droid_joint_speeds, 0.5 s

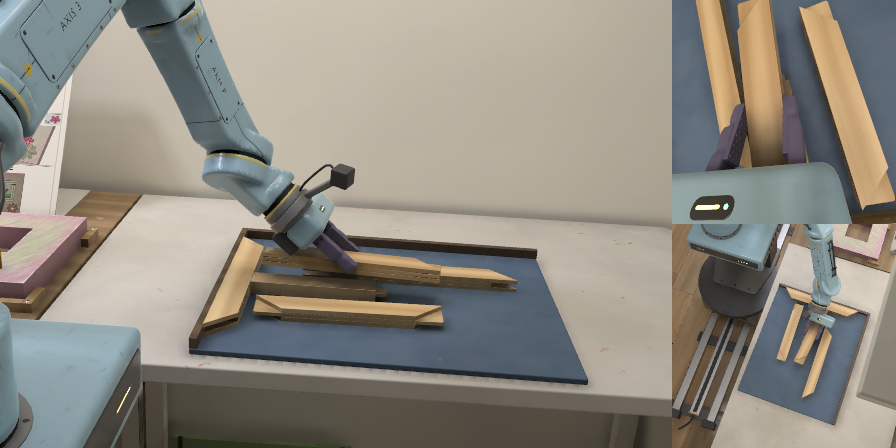R joints -81 55 -17 102 -85 44 -46, 390 470 61, 77 -8 -63, -11 -99 0, 35. Torso joints 541. Camera 393 -577 483, -2 94 -33, 100 4 5

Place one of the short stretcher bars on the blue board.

[0.04, -0.16, -0.13, 0.80, -1.25, -0.12, 1.24, 1.00, 0.000]
